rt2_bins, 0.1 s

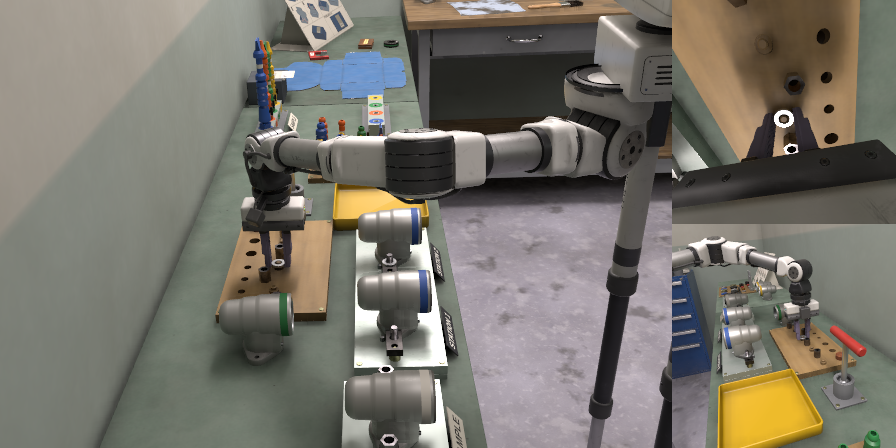R 789 -68 37, 0 -1 -100, 100 -1 0, 25. Base. Camera 600 1145 746, 6 -88 -46, -100 -4 -5

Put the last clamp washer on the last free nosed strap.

0 128 128 133 128 128 128 255 128 128 128
